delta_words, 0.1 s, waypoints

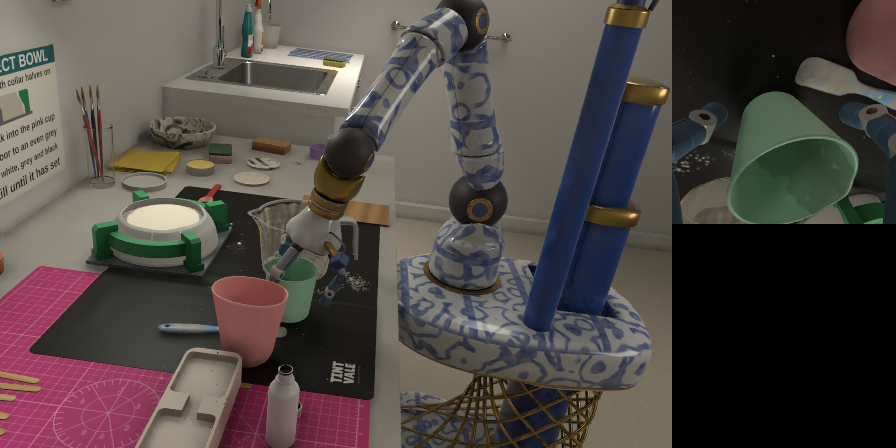R -25 493 820, -28 96 1, -96 -28 6, 104, tips 0 -60 146, 52 30 147, -52 30 146. Base. Camera 549, 4 41 91, 99 -10 0

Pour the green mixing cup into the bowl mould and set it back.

R right 3 up 12 tipaway 0 open 1t500499500i500500500m500500500 B500500500
